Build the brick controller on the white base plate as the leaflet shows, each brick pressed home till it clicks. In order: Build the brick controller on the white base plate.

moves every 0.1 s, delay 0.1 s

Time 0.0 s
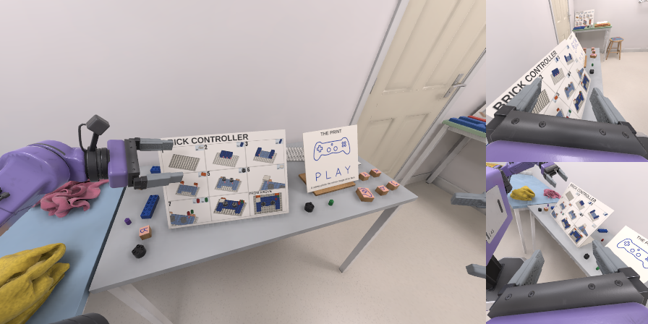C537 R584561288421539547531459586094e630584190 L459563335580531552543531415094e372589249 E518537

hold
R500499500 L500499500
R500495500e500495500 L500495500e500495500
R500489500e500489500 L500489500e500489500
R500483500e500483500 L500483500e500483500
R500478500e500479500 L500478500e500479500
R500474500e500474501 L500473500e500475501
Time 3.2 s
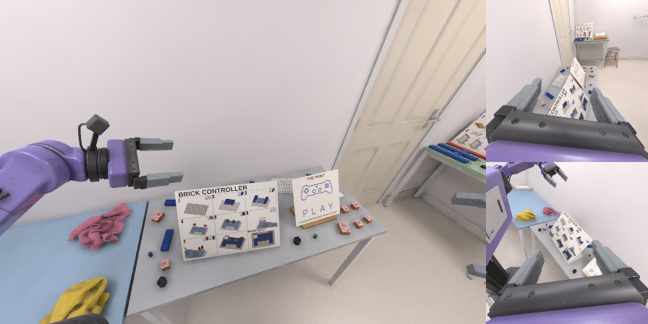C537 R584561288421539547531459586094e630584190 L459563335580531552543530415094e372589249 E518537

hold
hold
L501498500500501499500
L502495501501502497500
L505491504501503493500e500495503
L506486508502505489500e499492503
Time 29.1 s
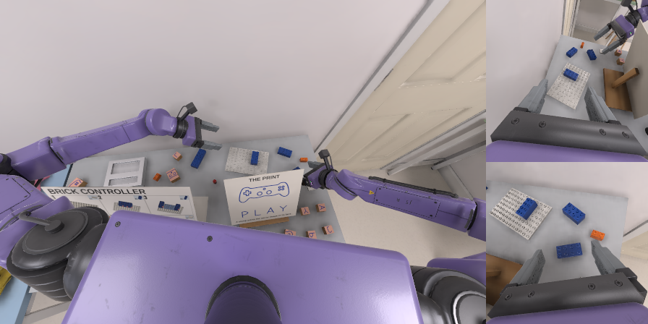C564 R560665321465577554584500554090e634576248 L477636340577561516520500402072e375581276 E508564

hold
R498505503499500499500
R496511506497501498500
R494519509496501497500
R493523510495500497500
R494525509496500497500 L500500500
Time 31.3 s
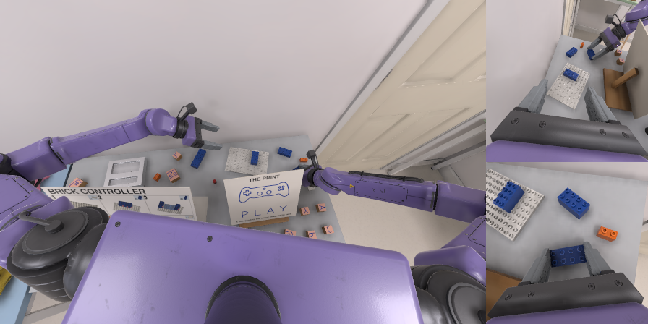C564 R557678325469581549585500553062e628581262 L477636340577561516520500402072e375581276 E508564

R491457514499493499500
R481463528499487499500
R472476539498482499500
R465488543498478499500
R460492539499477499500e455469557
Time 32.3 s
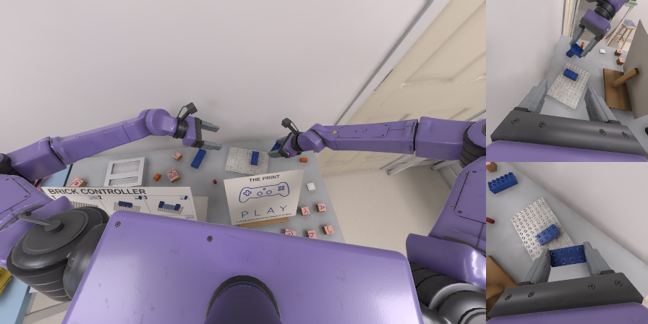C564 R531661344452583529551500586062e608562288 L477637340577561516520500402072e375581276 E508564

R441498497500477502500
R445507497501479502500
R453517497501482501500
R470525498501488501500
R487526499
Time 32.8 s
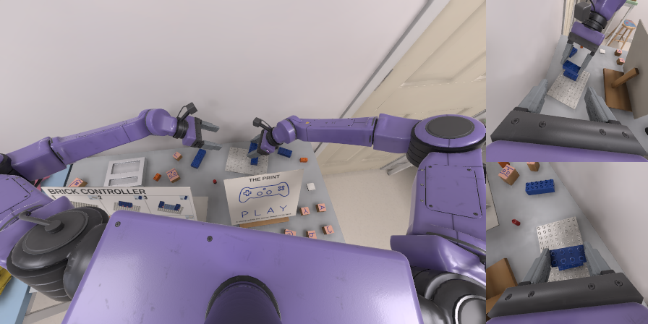C564 R506662343444582511520500598062e596573296 L477637340577561516520500402072e375581276 E508564

R498519500
hold
hold
hold
hold
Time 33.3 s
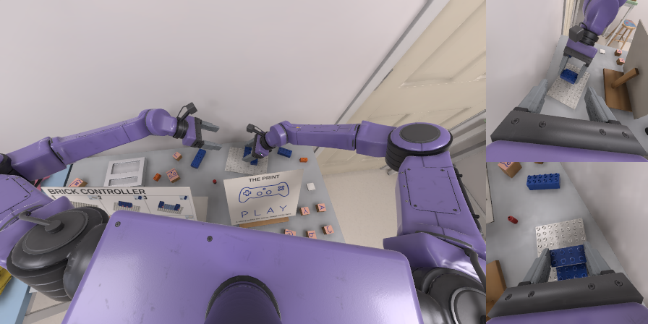C564 R503669343443582509515500599062e592580297 L477637340577561516520500402072e375581276 E508564

R500505500
R501509500
R501513500
R501513500
R501512500
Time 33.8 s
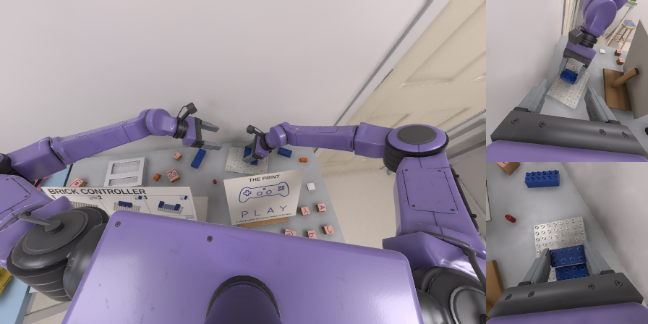C564 R503672343443582509515500599062e592582297 L477637340577561516520500402072e375581276 E508564

R502510500
R502508500
R501506499
hold
hold
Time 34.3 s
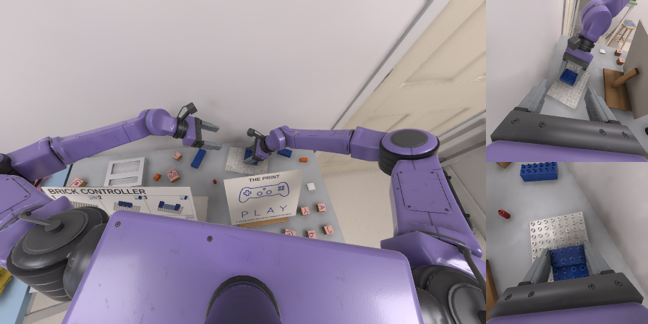C564 R503676343443582509515500599062e591585297 L477637340577561516520500402072e375581276 E508564

hold
R501503500
R501506499499500499500
R501509498
R502512498
R502514497498500498500
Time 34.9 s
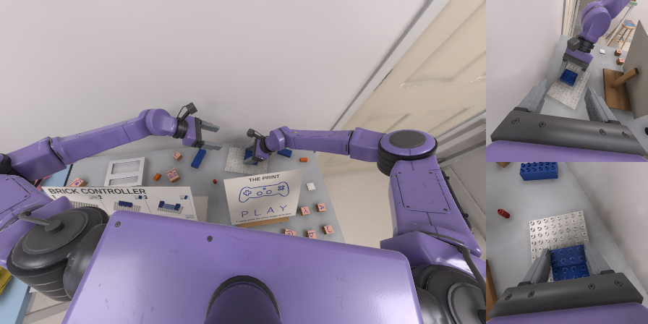C564 R503677343443582509515500599062e591585297 L477637341577561516520500402072e375581277 E508564

R502516496
hold
R502512496
R501507498499500499500
R501501500
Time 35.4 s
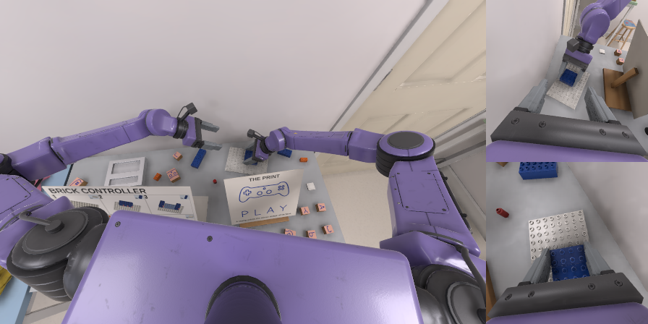C564 R503678343443582509515500599062e591586298 L477637341577561516520501402072e375581277 E508564

R501499500500500500500
hold
R500499500
hold
hold
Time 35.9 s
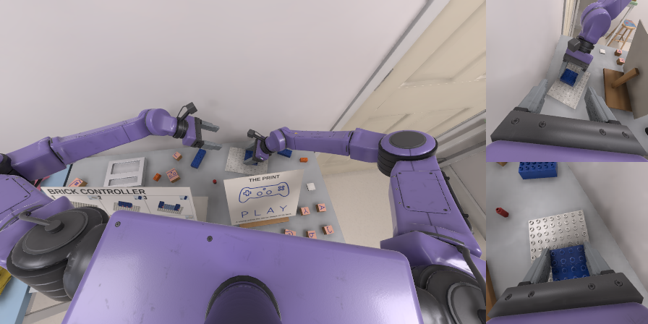C564 R504677343443582509515500599062e591586297 L477636340577561516520500402072e375581276 E508564

hold
hold
R500500500500500500510 L500500500500500500517
hold
R500500500
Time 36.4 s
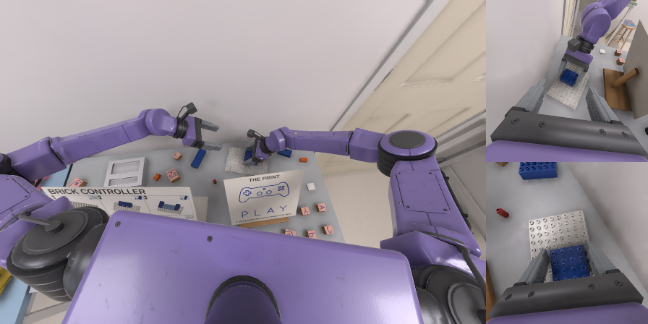C564 R503677343443582509515500599072e591586297 L477637340577561516520500402089e375581276 E508564

hold
R501495500
R501485500e502487502
R506474499500502500500
R515466498500507500500
R529468497500512500500 L505502500499498501500
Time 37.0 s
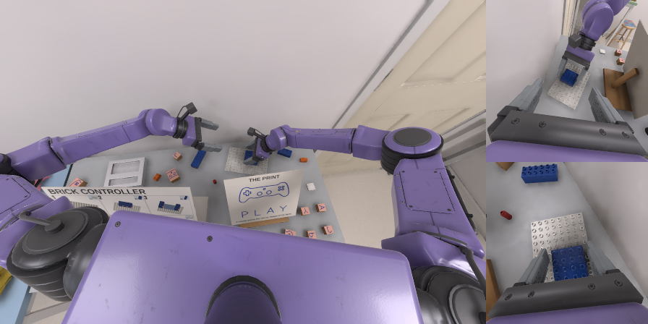C564 R504673343443582509516500599072e592582297 L477637340577561516520500402089e375581276 E508564

R540477496500518501500 L513505501499495502500
R548488494500520501500 L525510502499490504500
R550494494500522501500e519461485 L536515504498486505500e517514525
R551495493499522501500e517465484 L545517504498483507500e525520533
R550496493499522501500 L550519505497480507500e533526538
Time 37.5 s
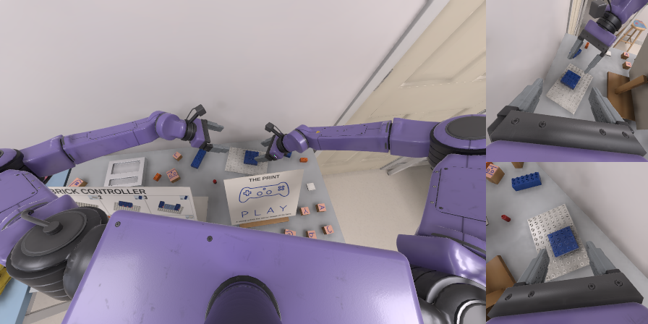C564 R521664341446581524540499592072e604566292 L484640341573564522529500404089e378583281 E508564

R551496493499522501500 L553520506497478507500e542531540
R552496494500523501500 L554520506497477507500e550534539
R553496494501523501500 L555519506496477507500
R552497494501523500500 L553519505496478507500
R552496493501522500500 L552521505495478506500
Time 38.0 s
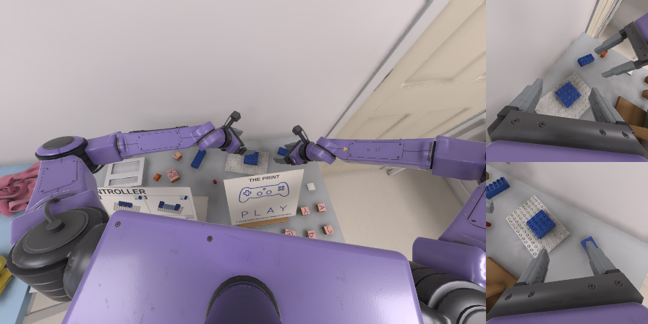C564 R543662339456580540568501573072e620566276 L506649344556573539557499418089e396596298 E508564

R552496494501522500500 L552521504495478506500
R552496493501522501500 L552521503494478506500
R552496493501522500500 L553521502494478506500
R552496493500522500500 L552521502493478506500e579511506
R550497492500521500500 L550520502493479505500
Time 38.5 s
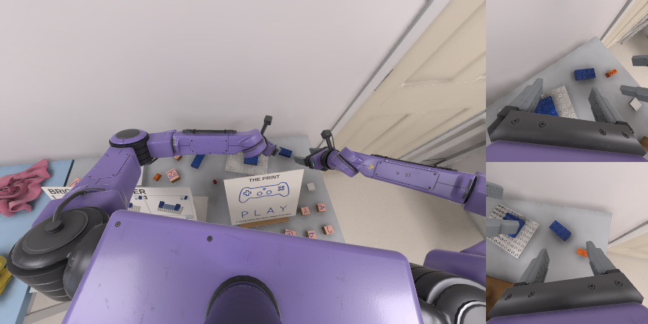C564 R566660336471579554588500547072e631571256 L530658346536581547580499440089e427604310 E508564

R544497494500518500500 L543518501493482504500
R535498494501515500500 L535514500495485503500
R523498497501510500500 L523510499496490502500
R511499498
L503502500
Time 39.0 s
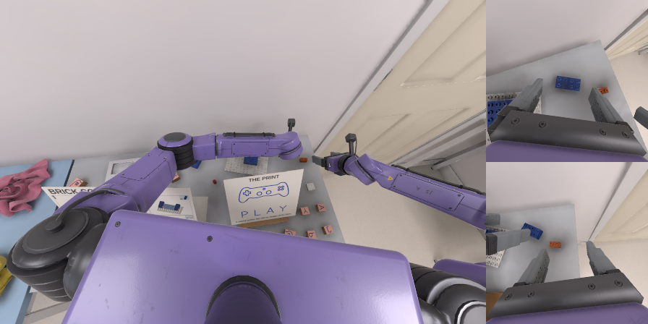C564 R584659334486579560598501522072e635573243 L548665347519586547593500463089e455606309 E508564

hold
hold
R500500500
L500503501498500501500
L501507503495500502500
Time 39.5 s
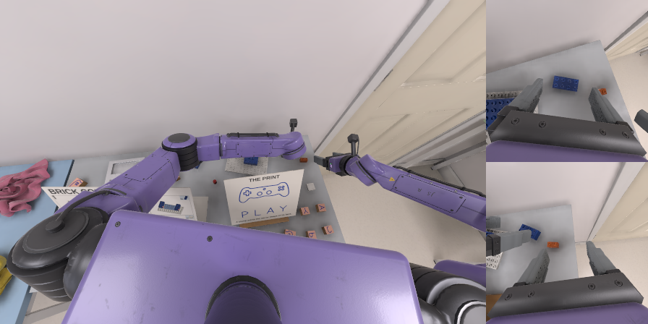C564 R585659334487579560598500521072e635573242 L549665347518587547593500464089e457606308 E508564

L501512506491500503500
L502517508488500505500
L503523508486500506500
L503528507487500505500
L502528505490500504500
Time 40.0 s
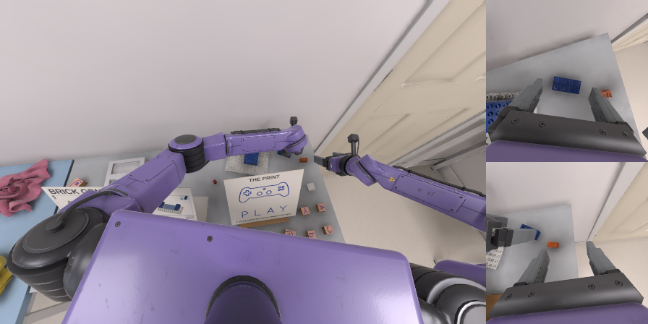C564 R585659334487579560598500521072e635573242 L549671350513593535593500464089e463606307 E508564

L501524503
L500516501
L499509500
hold
hold
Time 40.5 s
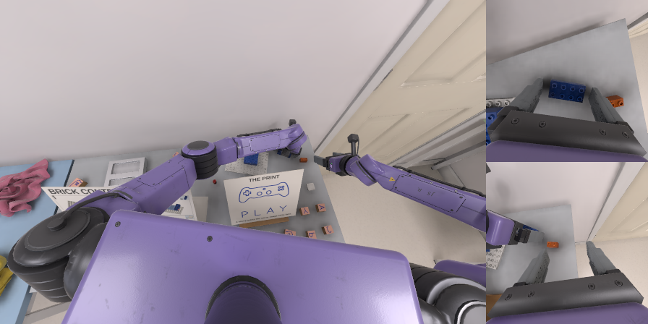C564 R585659334487579560598500521072e635573242 L550680351510596526593500464089e471607302 E508564

hold
L500500500500500500460
L500499500500500500460
L500499500500500500460
L500499500500500500460
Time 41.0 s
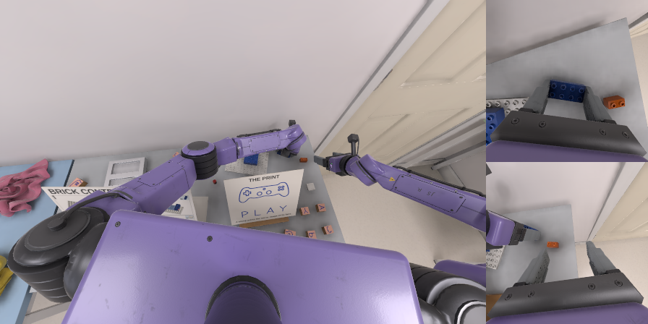C564 R585659334487579560598500521072e635573242 L550681351510596526593500464062e471607302 E508564

L500498500500500500490
L500490500500501500490
L500479500500500500490
L496466500500496500500
L490459500500491500500
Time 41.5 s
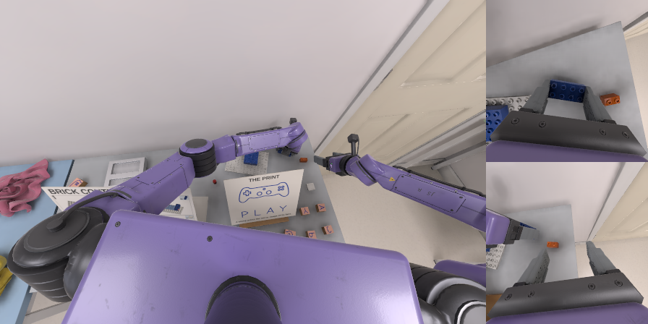C564 R585659334487579560598500521072e635573242 L550676351510596526593500464062e469606304 E508564

L483465499500485500500
L478478498499480500500e481496510
L475490498499477500500e484502506
L475497498499476500500
L475499498500477500500
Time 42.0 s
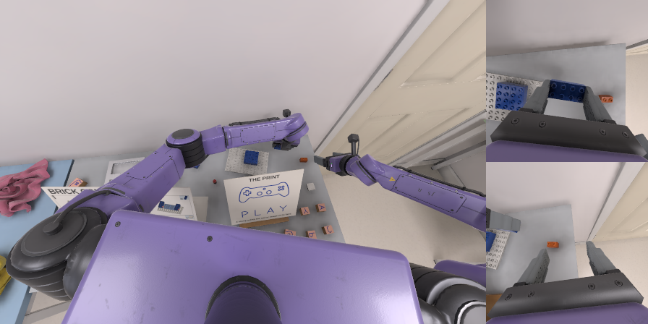C564 R585659334487579560598500521072e635573242 L542665351503596528599500489062e461602309 E508564

L475501498500477501500
L474501497500477501500
L475501497500477501500
L475500497500477500500
L475500497500477500500
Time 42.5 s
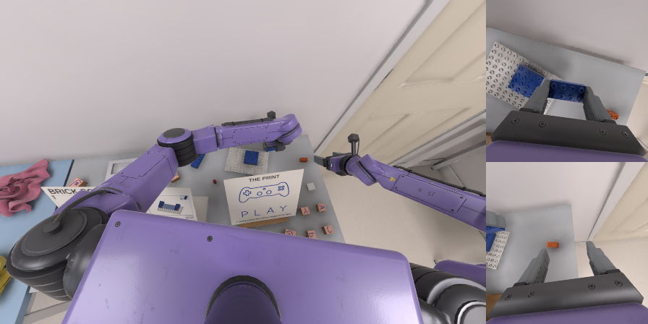C564 R585659334487579560598500521072e635573242 L531665349493596527597500524062e455603310 E508564

L475500497500476500500
L475500497500476500500
L475500497500477500500
L475500497500477501500
L475501496499477501500
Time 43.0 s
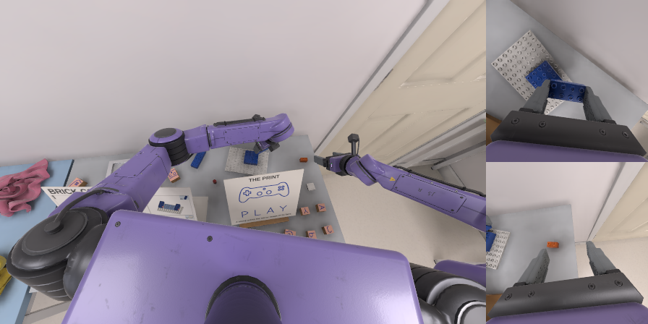C564 R585659334487579560598500521072e635573242 L520665348485596524583499556062e449604311 E508564

L475501496499477500500
L475501496500477500500
L475500497500477500500
L476500496500477501500
L476500496499477500500
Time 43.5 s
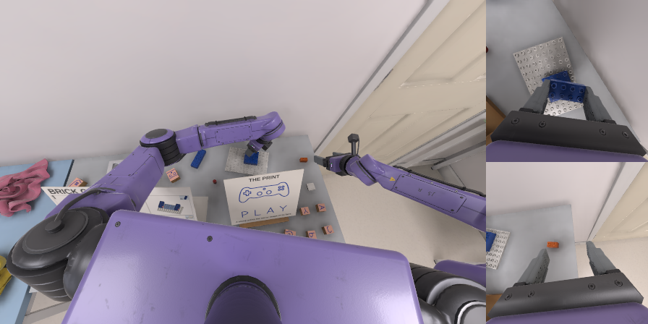C564 R585659334487579560598500521072e635573242 L509665346478596516558500582062e443605311 E508564

L476500496500477500500e486507496
L476501496500477500500e485507496
L477503496500478501500
L479507496500479501500
L484513497500485500500
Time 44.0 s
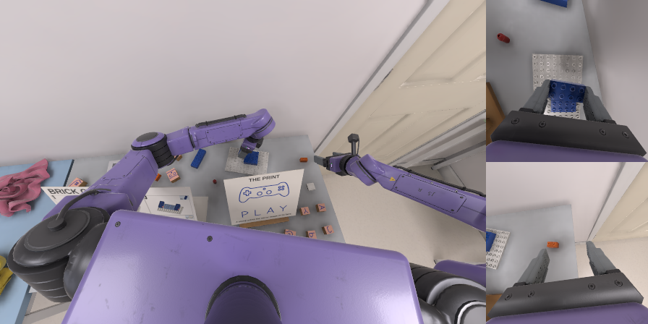C564 R585659334487579560598500521072e635573242 L499665344473596508527500596062e436607310 E508564

L490517498500490500500
L495514499
hold
hold
hold
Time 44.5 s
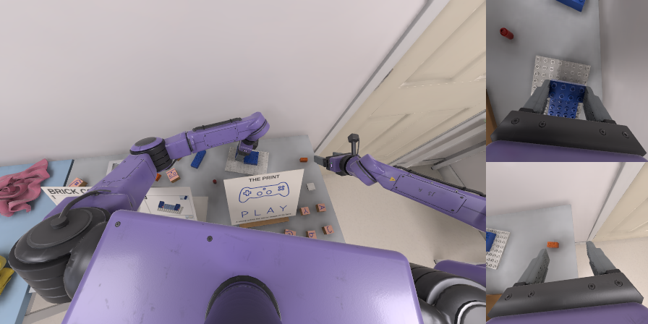C564 R585659334487579560598500521072e635573242 L495671344472596504515500599062e434610307 E508564

L502504500
L503509501
L504513501
L503514500
L503512500500500499500
L502510500
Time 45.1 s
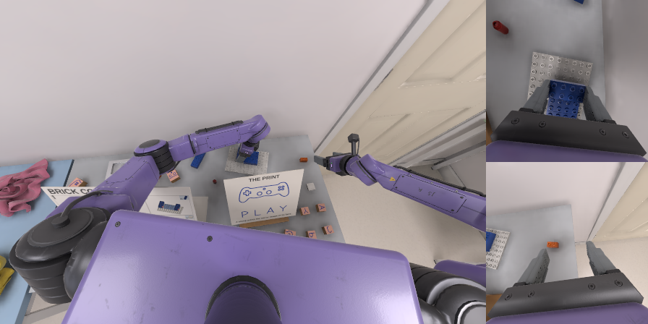C564 R585659334487579560598500521072e635573242 L497675344472596504515500599062e436612307 E508564

L502508500
L501506499
hold
hold
hold
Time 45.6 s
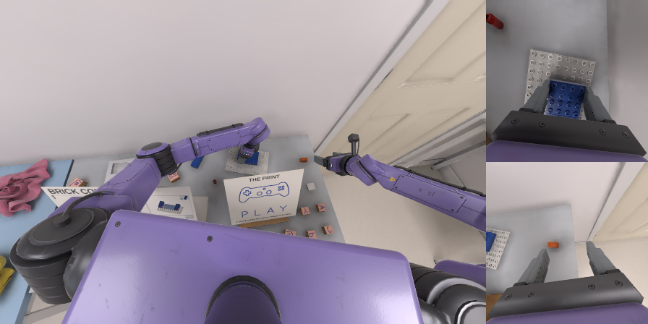C564 R585659334487579560598500521072e635573242 L497678344473596504515500599062e437614305 E508564

L499503500
L499506499
L498509499
L497511498499500501500
L497514498
L496515498
hold
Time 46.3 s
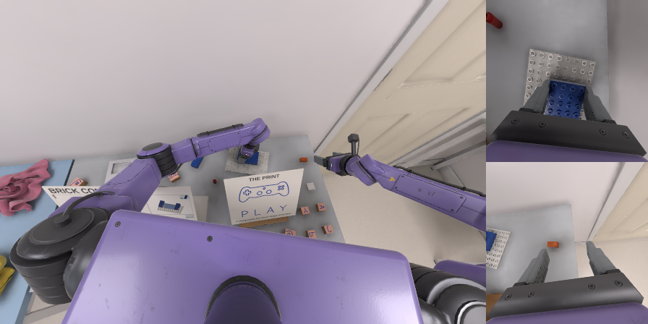C564 R585659334487579561598500521072e635573243 L497679344473596505515499599062e437614306 E508564

hold
L498507499
L499501500500500500500
L500500500
hold
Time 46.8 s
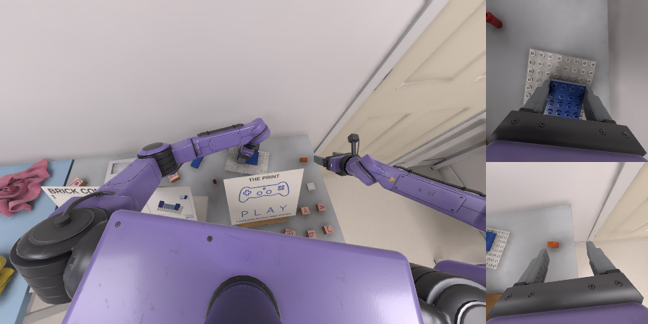C564 R585659334487579560598500521072e635573242 L497679344472596504515500599062e438614305 E508564

hold
hold
hold
L500500500500500500510
hold
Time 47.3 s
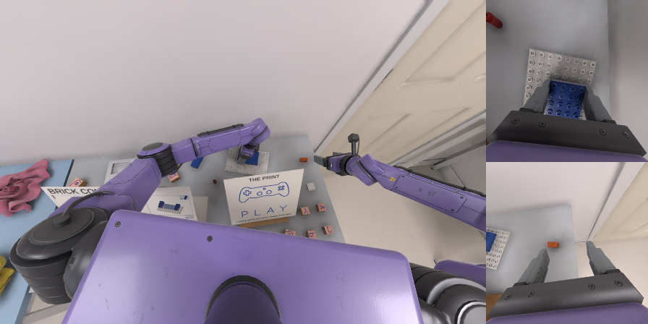C564 R585658334487579560598500521072e635573242 L497679344472596504515500599062e438614305 E508564

hold
hold
L500498500
L500489500
L499478500500501500500
L494467499500505499500
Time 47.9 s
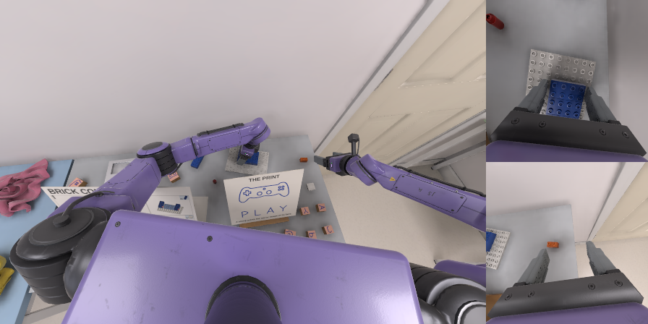C564 R585658334487579560598500521072e635573242 L497677344472596504515500599072e437613306 E508564

L489463497500511499500
L482469496500517499500
L479479495499521499500
L477489494499523499500
L478493494499523499500e468496493
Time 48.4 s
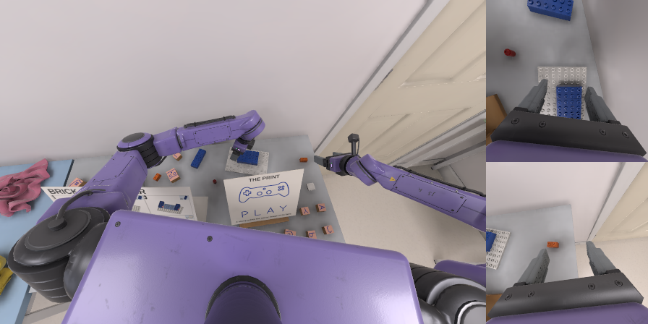C564 R585658334487579560598500521072e635573242 L491664342476597510535500594072e427607309 E508564

L478496494499523499500
L478497494499523499500
L478496494499523499500
L478496493498523499500
L478496493498523499500
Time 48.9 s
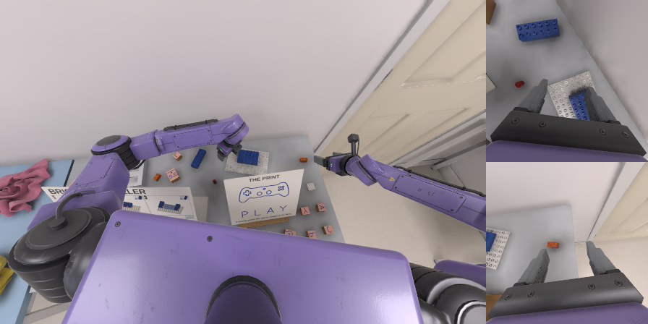C564 R585659334487579560598500521072e635573242 L482662339482597516566499575072e413605305 E508564

L478496493498523499500
L478496494499523499500
L478496494499523499500
L478496493499523499500
L478496493498523499500
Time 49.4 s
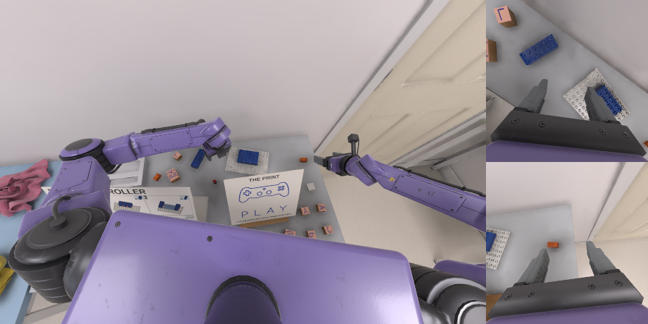C564 R585659334487579560598500521072e635573242 L472660336490598519588500548072e400601299 E508564

L478496493498522500500
L480496494498521500500
L483497494499518500500
L487497496499513500500
L492499497500508500500
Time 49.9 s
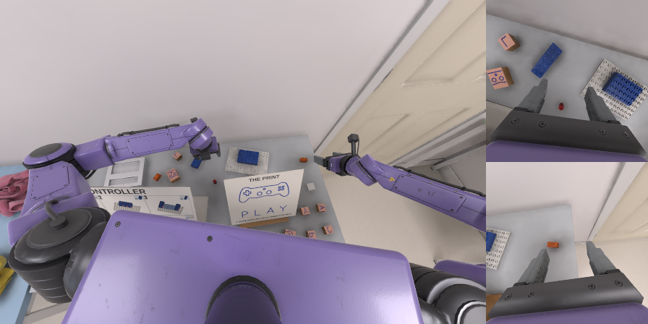C564 R585659334487579560598500521072e635573242 L464659333497598519598500518072e389595292 E508564

hold
hold
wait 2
L500500500499501500500
L500501500500503500500
L499502500500506501500e499494502
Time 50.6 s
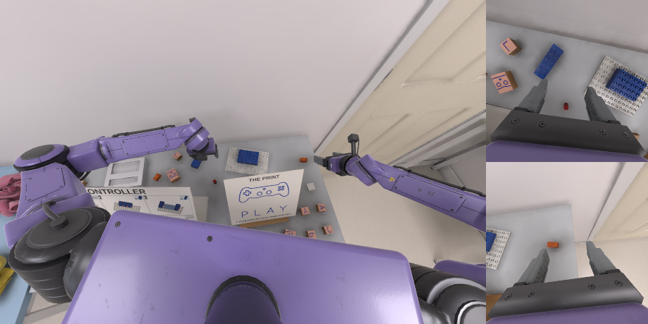C564 R585659334487579560598500521072e635573242 L462659333498598519599500513072e387594290 E508564

L497504499500510502500e498487504
L495505499500514503500e497480506
L491507498499516503500e496476505
L487508497499517503500e495473503
L483509497498516502500e494470501
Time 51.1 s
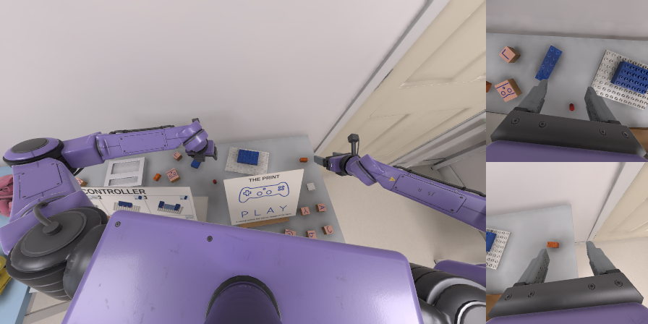C564 R585659334487579560598500521072e635573242 L461660332498598519600503497072e386588292 E508564

L479509496497515501500e492468498
L476509497497513501500e492470496
L475508496497511500500e491472493
L475507496497509499500e491475491
Re501497502 L477505496498507498500e492478490
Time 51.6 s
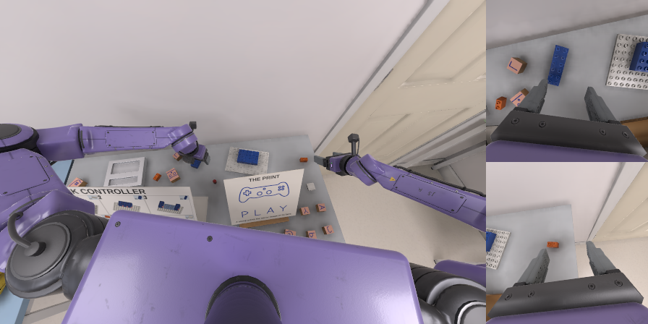C564 R585658334487579560598500521072e635573242 L452664331499599516597505475072e383575290 E508564

L480504496498505498500e493481490
Re500502499 L484503496499504498500e494486491
L488502497499503498500e496489493
L493501498
L497500499
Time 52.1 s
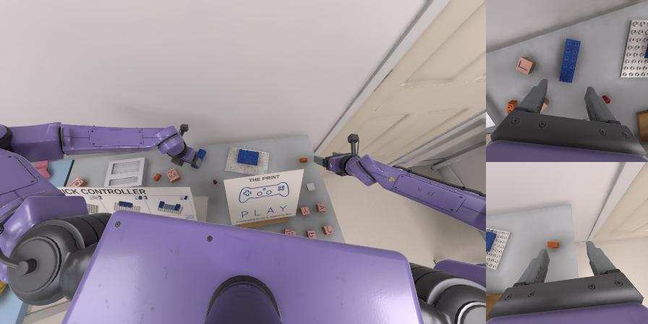C564 R585659334487579560598500521072e635573242 L444666329504599514594501467072e380567286 E508564

hold
hold
L501506503500500500485
L502512506
L504520508
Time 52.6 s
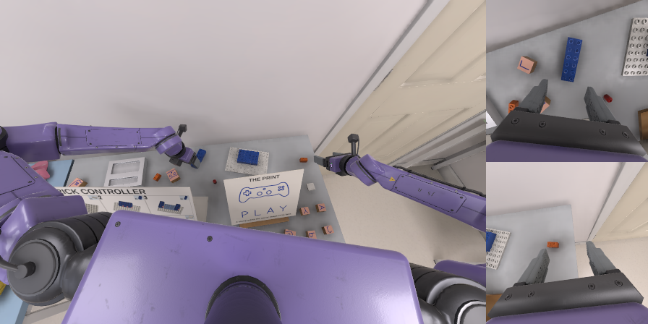C564 R585659334487579560598500521072e635573242 L443667329505599513594500467059e380567286 E508564

L505524510500499500500
L504526508
L503525506
L501520503
L500515501
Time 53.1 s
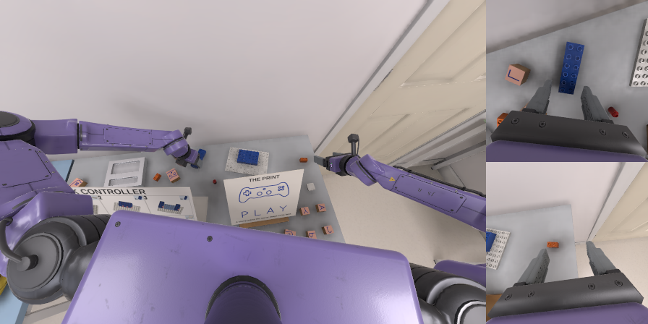C564 R585659333487579560598500521072e635573242 L444677333504599513595500467057e385569293 E508564

L500509500
hold
hold
hold
L499499500500500500460
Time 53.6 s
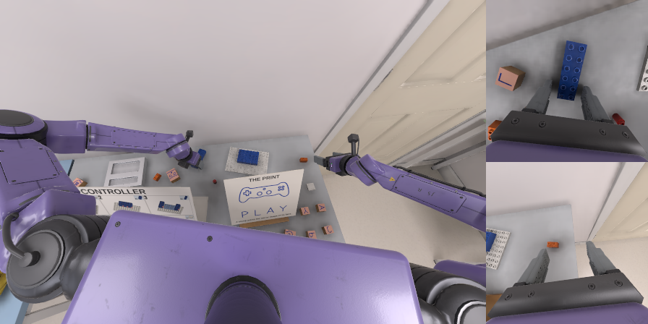C564 R585659334487579560598500521072e635573242 L445681333505599513594500467057e387571295 E508564

L499500500500500500460
L500500500500500500460
L500500500500500500490
L500498500500500500490
L500489500500500500490
L501478499
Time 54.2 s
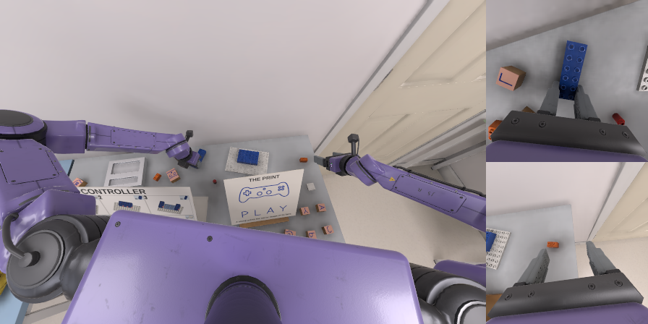C564 R585659334487579560598500521072e635573242 L444681333505599513595500467030e386571295 E508564

L509464498
L520458498500499500500
L539465497500498500500
L554479496500496500500
L565492495500495500500
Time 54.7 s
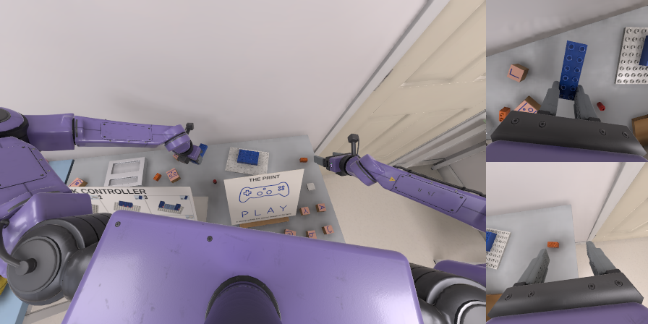C564 R585659334487579560598500521072e635573242 L450667333505599514595500468030e386566294 E508564

L568498495500495500500
L568500494500495500500
L568500494500496499500
L568500494500495499500
L568501494500495499500
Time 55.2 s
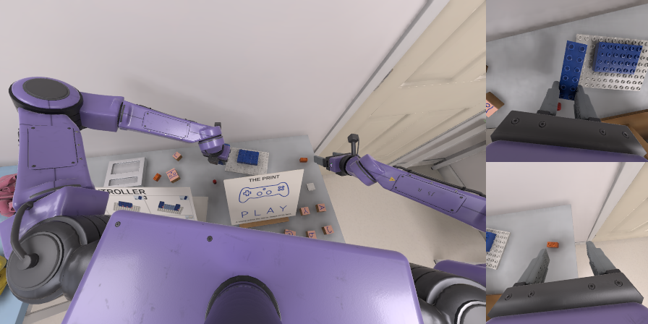C564 R585659334487579560598500521072e635573242 L479665331503599514597501475030e407566311 E508564

L568501494500495500500
L568501494500496500500
L565502494500496500500
L560506495500496499500
L543512496
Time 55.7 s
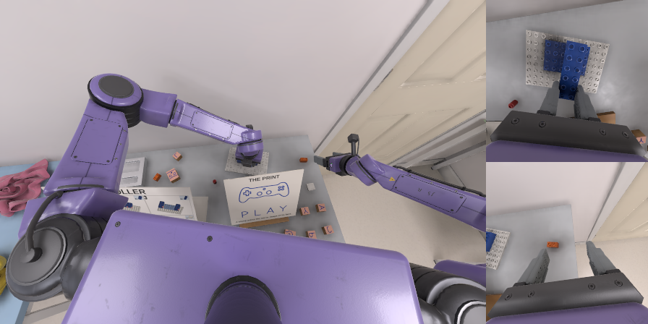C564 R585659334487579560598500521072e635573242 L509666329501599513598501482030e434571319 E508564

L525517498501498499500
L509514500
L502508501
hold
hold
